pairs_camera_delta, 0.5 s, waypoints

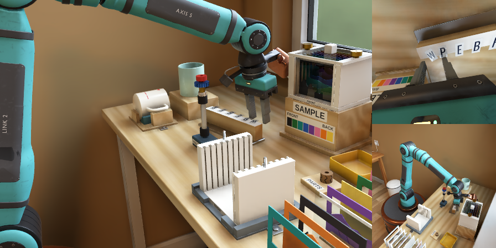R 200 -21 1099, 18 88 43, -59 -25 77, 40. Base. Camera 1214, -7 -93 -36

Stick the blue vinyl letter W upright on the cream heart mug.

position x=-4 y=+1 z=-3 | base forward=+0 left=+0 turn_left=+0.0
